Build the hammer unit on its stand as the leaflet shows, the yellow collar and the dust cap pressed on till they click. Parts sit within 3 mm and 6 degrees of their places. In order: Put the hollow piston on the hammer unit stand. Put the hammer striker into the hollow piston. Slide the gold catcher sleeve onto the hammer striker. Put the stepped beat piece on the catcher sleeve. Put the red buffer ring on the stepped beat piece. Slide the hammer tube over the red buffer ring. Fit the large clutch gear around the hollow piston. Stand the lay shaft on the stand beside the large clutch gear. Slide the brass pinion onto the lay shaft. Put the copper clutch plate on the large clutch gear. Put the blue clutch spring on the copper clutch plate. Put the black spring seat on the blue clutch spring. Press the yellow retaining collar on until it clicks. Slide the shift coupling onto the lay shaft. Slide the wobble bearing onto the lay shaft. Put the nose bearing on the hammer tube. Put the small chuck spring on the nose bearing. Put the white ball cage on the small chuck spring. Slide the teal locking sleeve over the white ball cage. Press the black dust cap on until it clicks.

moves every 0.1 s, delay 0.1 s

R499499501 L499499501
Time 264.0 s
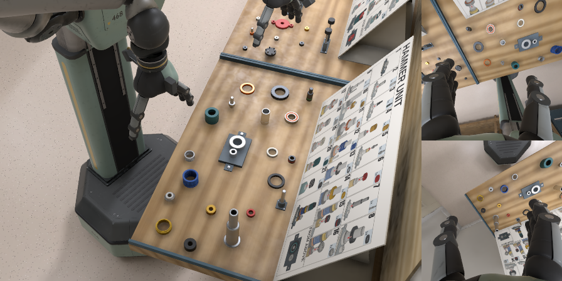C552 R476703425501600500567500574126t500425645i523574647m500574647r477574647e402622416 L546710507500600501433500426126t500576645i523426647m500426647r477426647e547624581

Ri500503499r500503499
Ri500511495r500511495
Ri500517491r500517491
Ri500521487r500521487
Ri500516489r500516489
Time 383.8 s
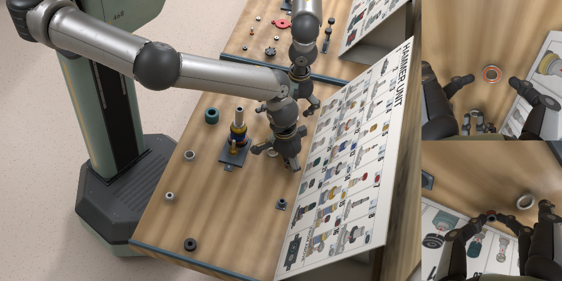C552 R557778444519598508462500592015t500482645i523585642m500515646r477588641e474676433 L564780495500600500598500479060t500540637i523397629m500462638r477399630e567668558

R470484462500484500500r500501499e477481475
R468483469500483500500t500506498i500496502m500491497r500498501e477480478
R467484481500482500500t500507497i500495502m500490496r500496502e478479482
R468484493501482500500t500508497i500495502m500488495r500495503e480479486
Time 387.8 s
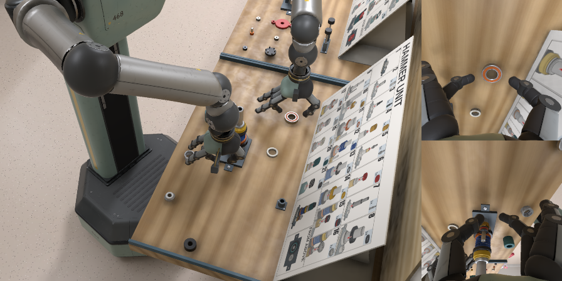C552 R511769441502598520401499511029t500476645i523590638m500523646r477591638e447657410 L564780495500600500598500479060t500540637i523397629m500462638r477399630e567668558

R467501474500481500500i500507495e477506486
R465504477500481500500i500506496e475507486
R463506480500481500500r500507494e474512486
R461509484500481500500e473516486
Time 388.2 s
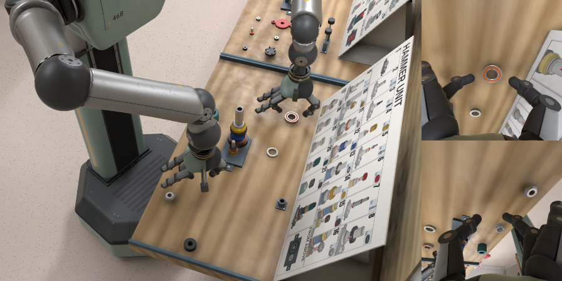C552 R497769429496598520402500483038t500471645i523601631m500527646r477597634e436659404 L564780495500600500598500479060t500540637i523397629m500462638r477399630e567668558

R460511486500481500500r500504496e474515488
R466512490501485500500i500502498
R475509495501490500500e486508495
R487504498500495500500r500501499e493506497
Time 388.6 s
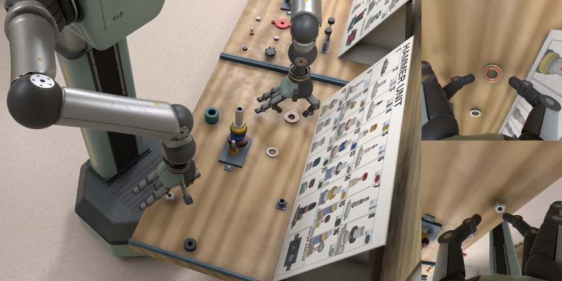C552 R480774423491598519409500458038t500471645i523601631m500528646r477602630e424665398 L564780494500600500598500479060t500540637i523397629m500462638r477399630e567668558

hold
hold
R500500501
hold
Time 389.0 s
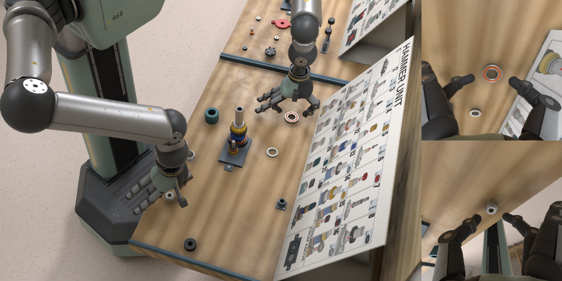C552 R477776422490598519411500453038t500471645i523601631m500528646r477603629e421666398 L564780494500600500598500479060t500540637i523397629m500462638r477399630e567668558

hold
R499504500
R500510499500499500500
R500513499
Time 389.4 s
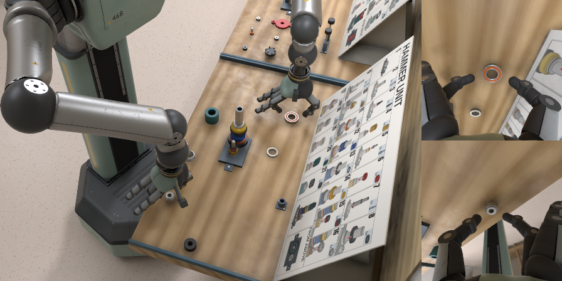C552 R477777422490598519411500454038t500471645i523601631m500528646r477603629e422667398 L564780495500600500598500479060t500540637i523397629m500462638r477399630e567668558

R499512500
R499508501
R499504501500499499500
hold
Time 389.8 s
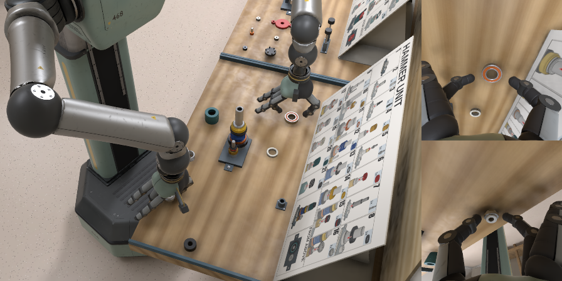C552 R477782421490598519412500453038t500471645i523601631m500528646r477603629e423670398 L564780494500600500598500479060t500540637i523397629m500462638r477399630e567668558

hold
hold
R499500500t500504500i500502498m500497500
R499501500t500507500m500493500
R499501501t500510500m500490500
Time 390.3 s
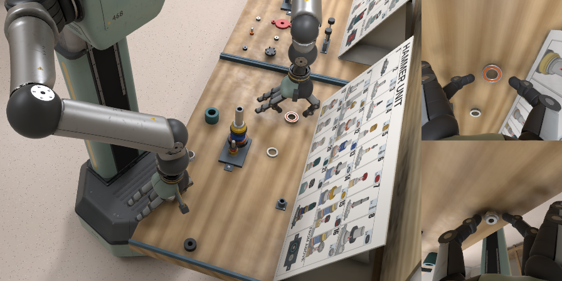C552 R477782421491598519412501452036t500472645i523601631m500526646r477603629e423670397 L564780495500600500598500479060t500540637i523397629m500462638r477399630e567668558

Rt500512500i500502498m500489500
Rt500502499m500498499
R498501500499500501500t500504498i500501499m500494497r500497503
Rt500506497i500497503m500490496r500494505
